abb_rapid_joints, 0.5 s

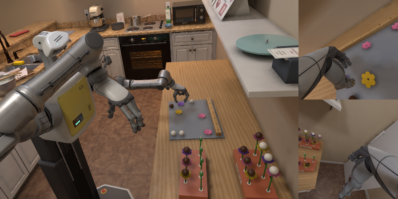R joints 111 76 -65 120 -88 103 -95, 464 -198 1348, 0 0 -100, 95 -32 0, 104, tips 9 -10 133, 25 112 135, 7 113 135, -11 113 131. L joints -10 50 10 107 34 -66 31, 477 629 887, -1 0 -100, -91 -41 1, 43, tips 14 -21 134, 26 -80 135, 7 -81 135, -11 -44 71. Torso joints 798. Base. Camera 754 -713 1776, -31 79 -53, 95 30 -11
T_ROB_R: MoveAbsJ [111.1,75.8,-64.5,119.5,-88.2,102.9,-95.1], vmax, fine, tool0;
T_ROB_R: g_MoveTo 103.7;
T_ROB_R: Set_thumb [8.8,-10.0,133.1];
T_ROB_R: Set_index [24.9,112.3,134.9];
T_ROB_R: Set_middle [6.5,112.7,135.3];
T_ROB_R: Set_ring [-11.4,113.1,131.3];
T_ROB_L: MoveAbsJ [-10.4,50.1,9.7,107.2,33.7,-66.2,30.9], vmax, fine, tool0;
T_ROB_L: g_MoveTo 43.1;
T_ROB_L: Set_thumb [13.7,-20.8,133.8];
T_ROB_L: Set_index [25.9,-79.6,135.0];
T_ROB_L: Set_middle [7.1,-80.6,135.1];
T_ROB_L: Set_ring [-10.6,-43.7,71.0];
Set_torso [798.5];
Set_base [0.0,0.0,0.0];

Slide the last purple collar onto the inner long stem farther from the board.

T_ROB_R: MoveAbsJ [111.1,75.8,-64.5,119.5,-88.2,102.8,-95.2], vmax, fine, tool0;
T_ROB_R: Set_thumb [8.8,-9.9,133.1];
T_ROB_R: Set_index [24.9,112.2,134.9];
T_ROB_L: MoveAbsJ [-10.3,49.2,12.7,98.7,31.2,-63.2,32.5], vmax, fine, tool0;
T_ROB_L: Set_thumb [13.2,-20.0,134.0];
T_ROB_L: Set_index [25.9,-79.4,135.1];
T_ROB_L: Set_middle [7.1,-81.2,135.0];
T_ROB_L: Set_ring [-10.6,-43.9,70.5];
